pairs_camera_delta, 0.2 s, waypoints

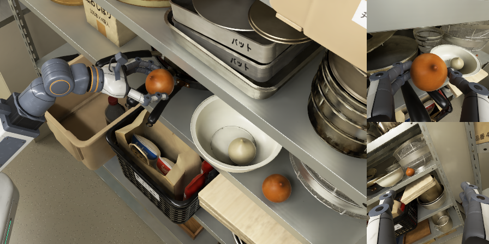R 13 466 859, 77 -45 46, 53 84 -7, 126, tips 0 -75 146, 12 74 147, -12 74 147. L -65 -98 1051, 87 0 49, 29 80 -52, 64, tips 0 44 146, 12 -37 147, -12 -37 147. Camera 2207, 3 -57 -82

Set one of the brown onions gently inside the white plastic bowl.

R: position x=+0 y=+0 z=+0 rotation rx=+0.0 ry=+0.0 rz=-0.1 | L: position x=+81 y=+46 z=+14 rotation rx=+4.2 ry=-3.7 rz=-4.8 grip=-14 thumb thumb_x=+0 thumb_y=-17 thumb_z=-2 index index_x=+0 index_y=+13 index_z=-2 middle middle_x=+0 middle_y=+14 middle_z=-2
